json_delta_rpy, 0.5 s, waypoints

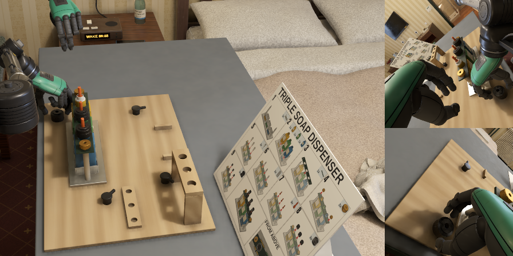R 428 200 40, 0 0 -100, 100 0 0, 45, tips 15 17 124, 23 78 125, 6 77 125, -10 40 66, -21 39 59. L 472 281 202, 13 -27 -96, -16 94 -28, 20, tips 15 -29 125, 24 -64 125, 6 -64 126, -10 -40 66, -21 -39 59. Base. Camera 483 -1174 902, 20 80 -56, 98 -22 4

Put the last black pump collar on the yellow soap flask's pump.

{"right": {"position": {"x": 0.3, "y": 0.0, "z": -7.7}, "rotation": {"roll": 0.0, "pitch": -0.1, "yaw": -0.1}, "thumb": {"thumb_x": 0.0, "thumb_y": 0.6, "thumb_z": 0.1}, "index": {"index_x": 0.0, "index_y": -0.6, "index_z": 0.0}, "middle": {"middle_x": 0.1, "middle_y": -1.2, "middle_z": 0.1}, "ring": {"ring_x": -0.1, "ring_y": 0.1, "ring_z": 0.4}, "little": {"little_x": -0.1, "little_y": 0.0, "little_z": 0.6}}, "left": {"position": {"x": -0.1, "y": -0.1, "z": -0.3}, "thumb": {"thumb_x": 0.1, "thumb_y": 0.2, "thumb_z": 0.0}, "middle": {"middle_x": 0.0, "middle_y": 0.1, "middle_z": 0.0}, "ring": {"ring_x": 0.0, "ring_y": 0.0, "ring_z": 0.2}, "little": {"little_x": -0.5, "little_y": 0.0, "little_z": -0.5}}, "base": {"forward": -0.1, "left": 0.1, "turn_left": 0.0}}
